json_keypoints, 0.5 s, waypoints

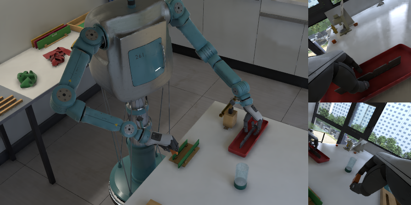R 487 -175 182, 16 44 -88, 83 42 36, 11, tips 16 26 124, 15 60 126, 7 45 63. L 539 302 28, 7 -29 -95, -96 -29 1, 16, tips 15 -25 125, 15 -69 125, 6 -44 74. Base. Camera 1323 -913 1263, -63 49 -60, 64 76 -5
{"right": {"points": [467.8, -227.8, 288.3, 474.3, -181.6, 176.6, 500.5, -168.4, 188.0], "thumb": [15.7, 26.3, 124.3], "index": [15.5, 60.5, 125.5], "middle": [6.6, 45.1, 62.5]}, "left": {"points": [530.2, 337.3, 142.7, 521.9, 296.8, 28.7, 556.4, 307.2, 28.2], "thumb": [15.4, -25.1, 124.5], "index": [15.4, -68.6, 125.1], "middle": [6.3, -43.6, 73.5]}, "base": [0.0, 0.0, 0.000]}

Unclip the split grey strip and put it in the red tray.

{"right": {"points": [467.8, -227.8, 288.3, 479.1, -179.2, 178.8, 495.8, -170.8, 186.0], "thumb": [16.8, 40.6, 120.4], "index": [18.4, 46.1, 120.6]}, "left": {"points": [525.3, 325.5, 279.3, 518.2, 286.4, 164.6, 552.8, 298.0, 164.3], "thumb": [15.6, -25.2, 124.5], "index": [15.3, -68.4, 125.0], "middle": [6.3, -43.6, 74.5]}, "base": [-0.1, 0.1, 0.000]}
